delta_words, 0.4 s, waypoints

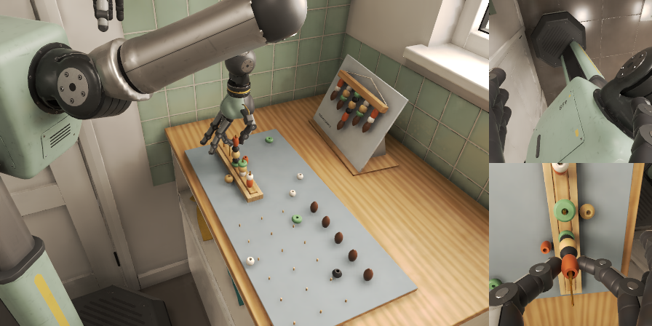R -20 603 853, -6 100 -3, -91 -6 -40, 13, tips 0 -17 144, 23 78 145, 0 14 146, -23 86 142. L -282 247 783, -10 98 -19, 23 -16 -96, 126, tips 0 76 145, 23 -74 147, 0 -74 147, -23 -74 147. Camera 728, 1 63 78, 100 -1 0

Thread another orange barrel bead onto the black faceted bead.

R down 2 open 2t500499500i500500500m500501500r500500500 L right 0
